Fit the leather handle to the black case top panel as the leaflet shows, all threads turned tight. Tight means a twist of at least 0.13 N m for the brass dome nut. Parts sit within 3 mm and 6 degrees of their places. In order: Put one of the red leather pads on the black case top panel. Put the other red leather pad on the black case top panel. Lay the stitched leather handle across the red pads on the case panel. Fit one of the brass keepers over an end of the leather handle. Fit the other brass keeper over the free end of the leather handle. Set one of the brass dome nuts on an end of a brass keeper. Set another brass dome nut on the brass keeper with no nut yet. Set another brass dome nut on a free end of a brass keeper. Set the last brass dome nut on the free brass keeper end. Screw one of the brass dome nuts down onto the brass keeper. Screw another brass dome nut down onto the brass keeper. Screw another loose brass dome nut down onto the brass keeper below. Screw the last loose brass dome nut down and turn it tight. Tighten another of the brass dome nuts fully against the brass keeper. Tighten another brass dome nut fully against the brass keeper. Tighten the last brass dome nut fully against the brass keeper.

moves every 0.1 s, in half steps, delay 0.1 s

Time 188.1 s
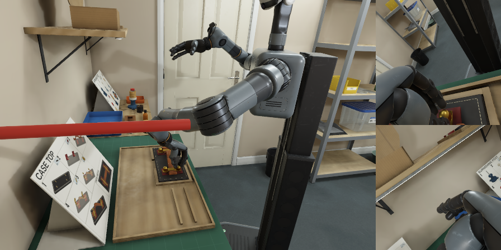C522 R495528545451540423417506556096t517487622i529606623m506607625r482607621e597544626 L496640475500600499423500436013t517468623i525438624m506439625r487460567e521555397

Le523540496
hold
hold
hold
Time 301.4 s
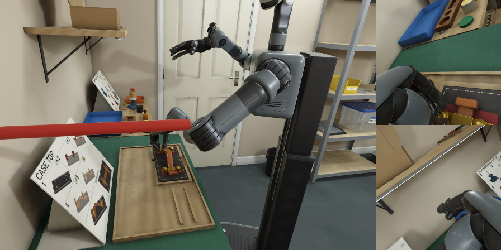C522 R495528545451540423417506556096t517487622i529606623m506607625r482607621e597544626 L472640514501600500594499466014t517468623i525438625m506438625r487460567e521580421

L501500501497396503500m500501500
L501500501499414501500e515536584
L501500501497436500500
L501500499497464500500
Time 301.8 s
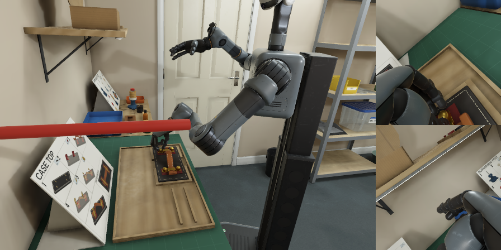C522 R495528546450540423417506556096t517487622i529606623m506607625r482607621e597544626 L472640514500600501594500535014t517468623i525438625m506438625r487460567e524589438

hold
hold
hold
L500506500500506500500t500498500i500503500m500503500
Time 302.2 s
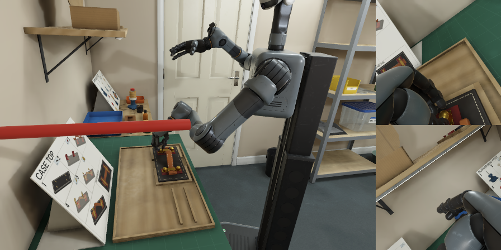C522 R495528545451540423417506556096t517487622i529606623m506607625r482607621e597544626 L472640514500600500590500544014t517468623i525438625m506439625r487460567e525589439

L500512500500514500500t500496500i500505500m500505500
L500510500499532499500i500505500m500505500
L501506499499554499500t501500500i500501500m500501500
L501506496501580499500t501495498i500503498m500503498r500500499e483464421
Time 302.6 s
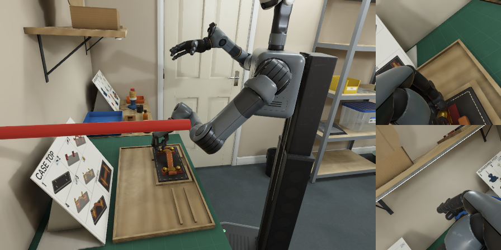C522 R495528545450540423417506556096t517487622i529606623m506607625r482607621e597544626 L472641514500600499596500527009t517466624i525441625m506442625r487460567e524587433

L500508497500600497500t500495498r500500497
L500508497500610497500t498494499i500504499m500503499
L501508496501612496500r500500497e473426432
L500508494501612496500t497494499i500502500m500503499e461412453
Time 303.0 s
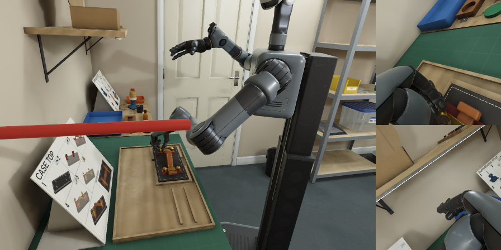C522 R495528545450540423417506556096t517487622i529606623m506607625r482607621e597544626 L472641514500600499589500454007t519466623i524442624m506442625r487460564e518574416

L500508494500608497500e450398481
L498508496501588499500
L497508494500566497500
L497508494500556497500
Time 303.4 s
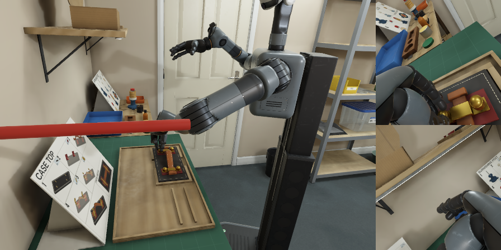C522 R495528545450540423417506556096t517487622i529606623m506607625r482607621e597544626 L472641514499600500535500407007t518465623i525442625m506442625r487460563e508554416

L497508494500554497500e468438541
L497506494499552499500e483480533
L500506497499558499500i500506498r500499499e499534521
L501508499499568499500
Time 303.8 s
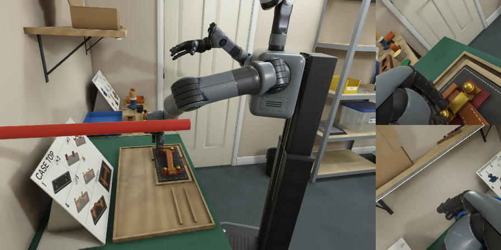C522 R495528546450540423417506556096t517487622i529606623m506607625r482607621e597544626 L471641514499600500496499400006t516465623i525439625m506445624r487460563e504549423

L503506497500582497500
L504506496498598496500t500497499
L506506497498596496500
L503506497499580499500
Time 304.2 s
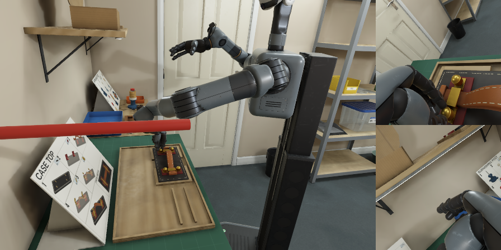C522 R495528546450540423417506556096t517487622i529606623m506607625r482607621e597544626 L471641515499600500437500422005t515464623i525439625m506445623r487459562e503557437

L501504496499552499500t501497499
hold
hold
hold
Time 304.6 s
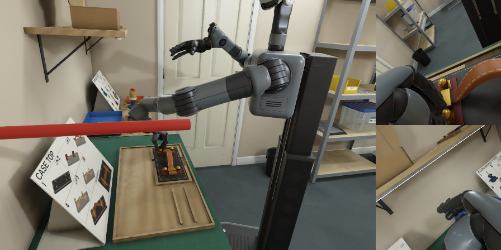C522 R495528546450540423417506556096t517487622i529606623m506607625r482607621e597544626 L472641515500600500417500445006t515464623i525440625m506445623r487459562e503558444

L500500500500500500500
hold
hold
hold
hold
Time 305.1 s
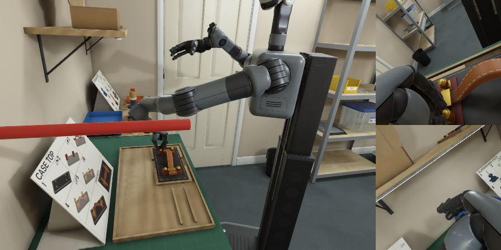C522 R495528545451540423417506556096t517487622i529606623m506607625r482607621e597544626 L472641515500600500417500445006t516464623i525440625m506445623r487459562e503558444

L500500500t502496499
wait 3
Lt501498499i500504499
L498504496t500499500i500501500
L498506496499502501500t500501500i500499500m500499500
L498504496t500502500i500499500m500498500
Li500499500m500497500
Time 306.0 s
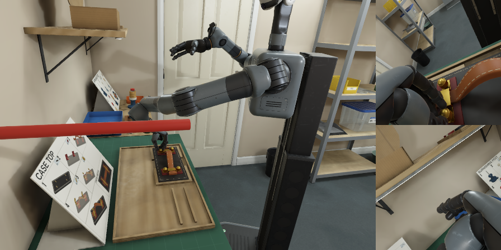C522 R495528545450540423417506556096t517487622i529606623m506607625r482607621e597544626 L471641514499600500416499446008t515466623i525438625m506444623r487459562e503558444

Li500499500m500498500
hold
L500500497
L501494499
L500488500
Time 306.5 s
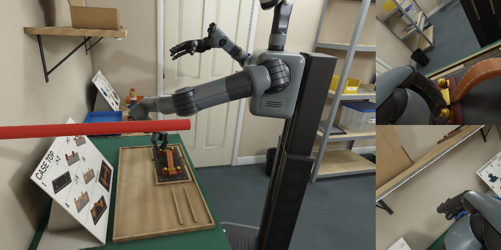C522 R495528545450540423417506556096t517487622i529606623m506607625r482607621e597544626 L471641514500600500416499446011t516467623i525437625m506442623r487459562e503558444

L500480500m500499500
L500478500i500501500m500497501r500501502
L500482500t501501501m500497501r500501504
L501490501m500497501
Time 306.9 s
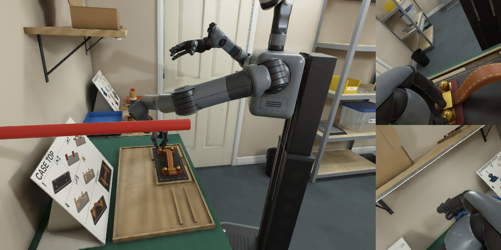C522 R495528545451540423417506556096t517487622i529606623m506607625r482607621e597544626 L471637514499600500416499446011t516467623i525438625m506441624r487459563e502556442

Lr500500503
hold
Lt500501500
hold
Le504516498
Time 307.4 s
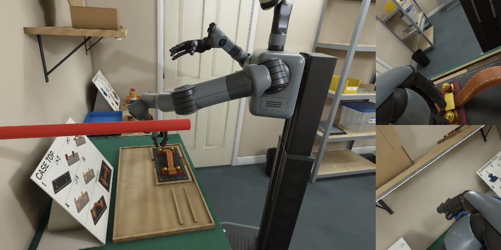C522 R495528545451540423417506556096t517487622i529606623m506607625r482607621e597544626 L471636514499600500416499446013t516468624i525438625m506439625r487459567e502556442

Le511534497
Le517544499
L501500501e518542501
Le520548502
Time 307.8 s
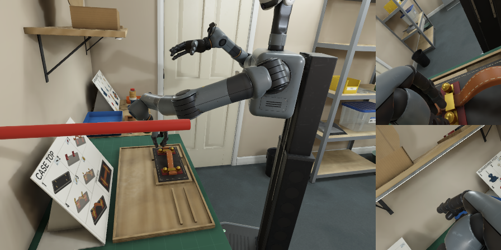C522 R495528545451540423417506556096t517487622i529606623m506607625r482607621e597544626 L471636514499600500416499446014t516469624i525438625m506439625r487459567e505563441

hold
L500500500500500500500
hold
L500500500
hold
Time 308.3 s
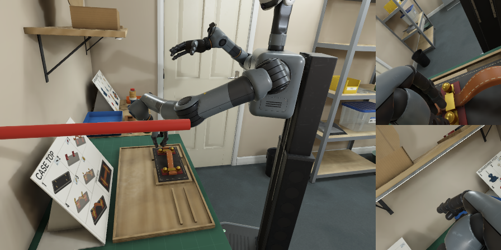C522 R495528545451540423417506556096t517487622i529606623m506607625r482607621e597544626 L471636514500600500416500446014t516469624i525438625m506439625r487459567e506566441

L500496500500496500500
L503490500500488500500
L506488500500478500500
L508490500500460500500
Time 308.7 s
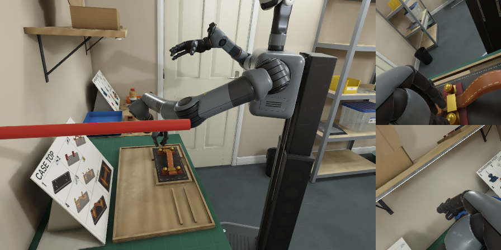C522 R495528545451540423417506556096t517487622i529606623m506607625r482607621e597544626 L472635514500600499421500438014t516469624i525438625m506439625r487459567e507566438

L511494502500442500500
L514498502500428500500
L516498501501418501500
L517500502500410503500
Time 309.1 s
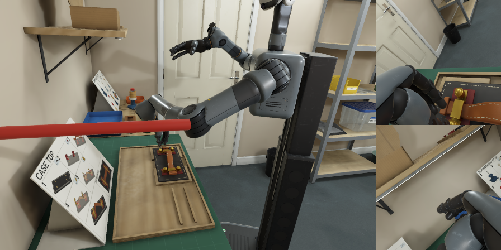C522 R495528545451540423417506556096t517487622i529606623m506607625r482607621e597544626 L474634515500600499463499407014t516469624i525438625m506439625r487459567e512569422

L519502504501406501500
L519500506501408501500e553540454
L519500506501408501500e563562476
L519500506500408503500e568574500
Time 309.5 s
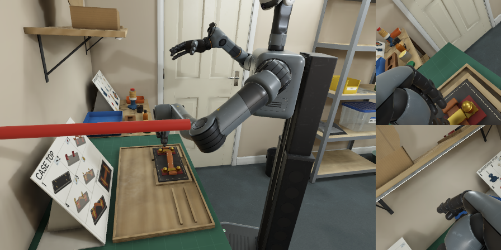C522 R495528545451540423417506556096t517487622i529606623m506607625r482607621e597544626 L478634515501600499533499405014t516469624i525438625m506439625r487459567e523578412

L517502505500408503500
L516502506500406503500
L514502505499406504500
L514504505497406503500
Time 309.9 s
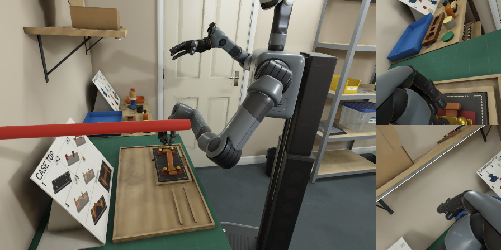C522 R495528545451540423417506556096t517487622i529606623m506607625r482607621e597544626 L482634516501600501586500449014t516469624i525438625m506439625r487459567e537594420

L516504504497408503500e537546581
L516504504497412503500e527534585
L514506502496420502500e524526585
L516508504497432500500e521518574
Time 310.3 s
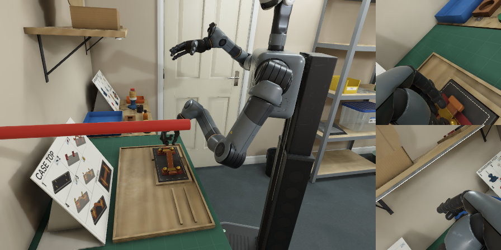C522 R495528545451540423417506556096t517487622i529606623m506607625r482607621e597544626 L485635517500600501599500513014t516469624i525438625m506439625r487459567e545602437

L513514504497450500500
L507522501497476500500
L503524500
L501514499
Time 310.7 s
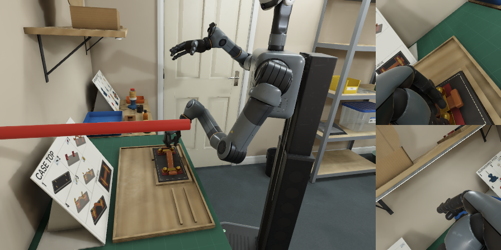C522 R495528546450540423417506556096t517487622i529606623m506607625r482607621e597544626 L487639517500600500594500535014t516469624i525438625m506439625r487459567e547604444

hold
hold
hold
L501508499500504500500t500495500i499506500m500504500
L500514497500512500500m500505500
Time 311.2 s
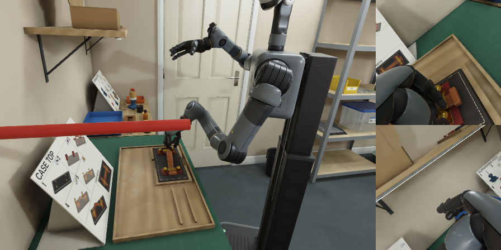C522 R495528545450540423417506556096t517487622i529606623m506607625r482607621e597544626 L487639517500600500594500535014t516468624i525438625m506439625r487459567e548604444

L500510497500532500500t500495500i499507499m500505500
L501508499501556499500t501496499i500503499m500501500
L501510499500582497500t501492497i500504498m500502498r500500498e475476412
L501510496500602497500r500500497e462460397
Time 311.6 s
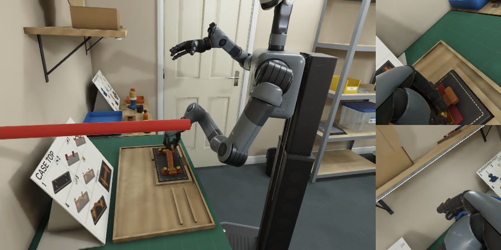C522 R495528545451540423417506556096t517487622i529606623m506607625r482607621e597544626 L486640517500600500600501503008t516466624i524442625m506442625r487459567e544601431

L501510496500612497500e452444399
L501510496500614497500r500500498e441430413
L500510494500614497500
L500510494500612497500
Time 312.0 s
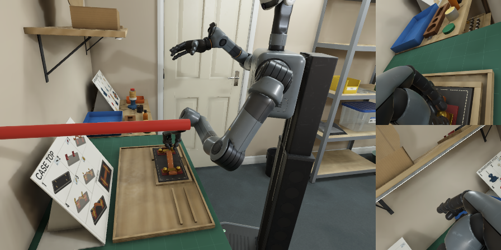C522 R495528545450540423417506556096t517487622i529606623m506607625r482607621e597544626 L487640517499600499569500428008t517466623i525442625m506441624r487459563e531586413

L497508494500602497500
L495508493498594496500
L494510495498590496500
L494510495500586497500e452458546
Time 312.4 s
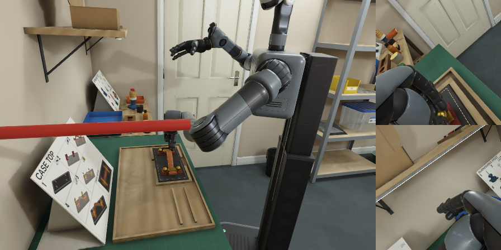C522 R495528545450540423417506556096t517487622i529606623m506607625r482607621e597544626 L487640517499600499500499400008t517466623i525441625m506441624r487459563e514566414

L494508495500592497500e466488561
L494508495500602497500
L494508497500610497500
L496506499498614496500
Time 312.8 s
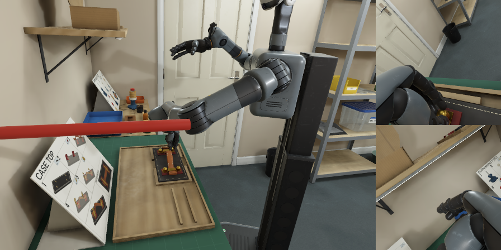C522 R496528545450540423417506556096t517487622i529606623m506607625r482607621e597544626 L487640517499600500433500426008t517465623i525440625m506440624r487459563e507565430

L496506499497614497500
L497506500499614499500e490484616
L497504500499602499500
L497504500497582500500
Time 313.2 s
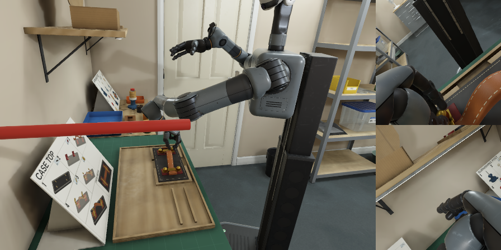C522 R495528545450540423417506556096t517487622i529606623m506607625r482607621e597544626 L486641517500600500400500501008t517465623i525441625m506440624r487459563e505562453

L497504500499552501500t500495499i500506499m500504499r500500499
L499504499500524500500
hold
hold
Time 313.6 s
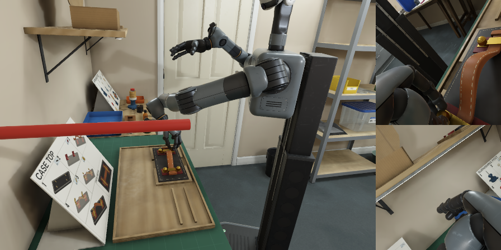C522 R495528545450540423417506556096t517487622i529606624m506607625r482607621e597544626 L487641517500600500406500533008t516466623i524442625m506441625r487459562e505561459

hold
L497500500499496501500t500497499i500502499m500502499
L499494501499488501500t501500500i500500499m500501500
L499496501500468500500t500501500i500499500m500499500
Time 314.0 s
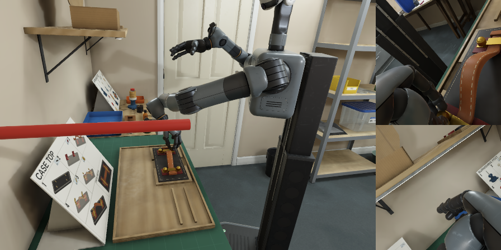C522 R495528545450540423417506556096t517487622i529606623m506607625r482607621e597544626 L486640517500600499405500531008t516465623i524442625m506440625r487459562e505561458

L499500501501444501500t500503500i500498500m500498500e496502458
L499502499501416501500t500503500i500497500m500497500
L501502499501396501500t500501500i500498500
L501502499501388501500m500499500e510510389
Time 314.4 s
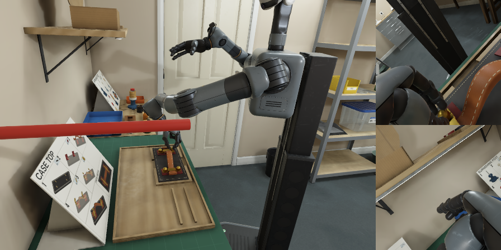C522 R495528545451540423417506556096t517487622i529606623m506607625r482607621e597544626 L486640517499600499402499481013t516468623i525439625m506438625r487459562e505563443

L501502499501388501500m500501500
L501502499501392501500m500501500
L500502500501394501500
L500504500501402501500
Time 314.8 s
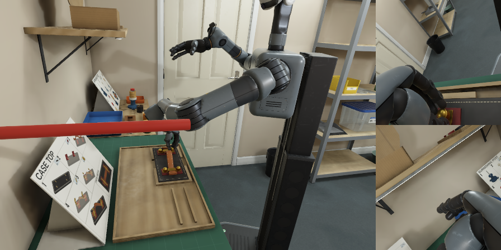C522 R495528545451540423417506556096t517487622i529606623m506607625r482607621e597544626 L486640517500600498449498414013t516468623i525438625m506438625r487459562e510564421

L501502501501410501500e543528439
L503502500501412501500
L501500501503412503500e567572469
L503500503502408504500i500502500
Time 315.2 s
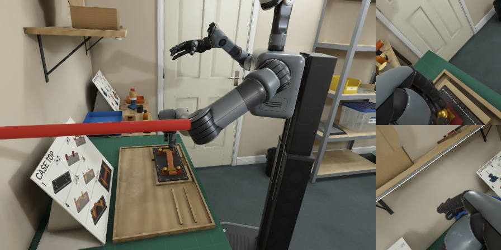C522 R495528545451540423417506556096t517487622i529606623m506607625r482607621e597544626 L486640517501600499516499401013t516468623i525438625m506438625r487459562e521573411

L503502503499396504500
L502500504499388504500i500501500
L500500503499386504500
L499500501497386503500
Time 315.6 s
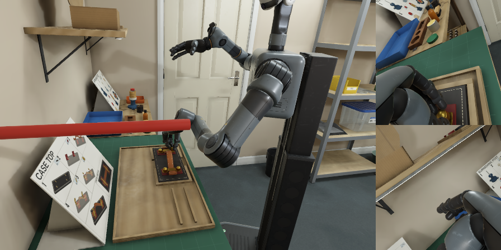C522 R495528545451540423417506556096t517487622i529606623m506607625r482607621e597544626 L487640517501600500582499442013t516468623i525439625m506438625r487459562e538594419

L499500501497386503500i500499500e544554606
L500498503497396503500r500500501
L500498503497418503500i500498500e510516586
L501500501496446502500r500500502
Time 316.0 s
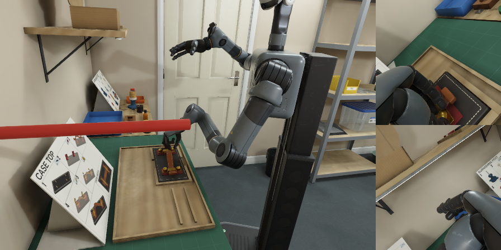C522 R495528545451540423417506556096t517487622i529606623m506607625r482607621e597544626 L487640517501600502598499519013t516468623i525439625m506438625r487459562e545603439

L501500499496476502500r500500503
Lt500501500i500500499r500500503
hold
Lr500500501
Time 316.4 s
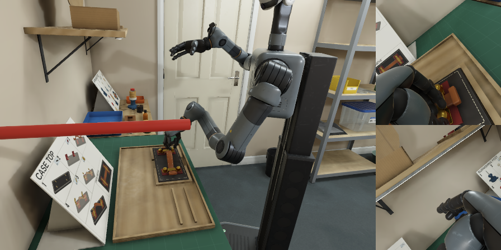C522 R495528545451540423417506556096t517487622i529606623m506607625r482607621e597544626 L487640517500600500594500535014t516468623i525438625m506438625r487460566e545603443

L501502501500502500500t500495500i500504500m500505500r500500501
L500506500500508500500t501495500
L499506499500522500500i500504500m500503500
L501506499500544497500i500501500m500502499e485490451
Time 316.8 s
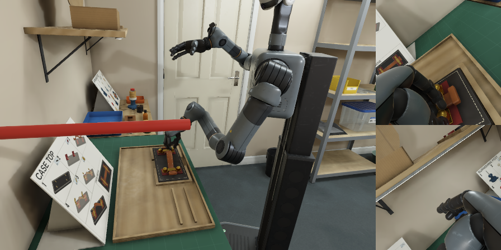C522 R495528545451540423417506556096t517487622i529606624m506607625r482607621e597544626 L486641517499600500595501531009t517466624i525441625m506441625r487460567e545602440

L501506499500570497500t501493498i500502499m500503498r500500498
L500508497500594497500t500493498r500500497
L500508497500610497500e459448397
L500508497500614497500r500500497e444430404
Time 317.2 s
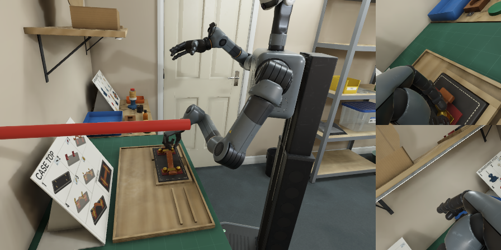C522 R495528545451540423417506556096t517487622i529606623m506607625r482607621e597544626 L487641517500600499596500473008t517466624i525441624m506441624r487459564e538595422

L500508497500614497500e435416423
L498508496501610496500e426406448
L498508496501604496500e420398475
L497508494501594499500
